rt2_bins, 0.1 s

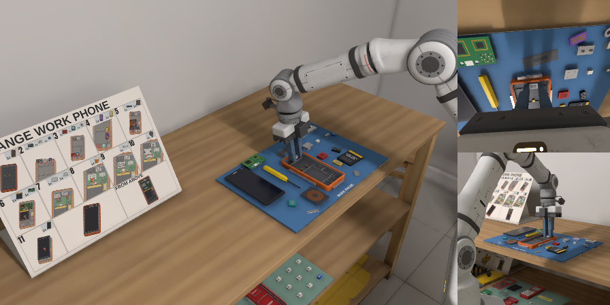R 631 -62 33, -19 -6 -98, -28 -95 11, 18. Camera 306 948 775, 39 -72 -58, -88 -47 0

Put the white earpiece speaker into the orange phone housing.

0 128 128 127 128 128 128 218
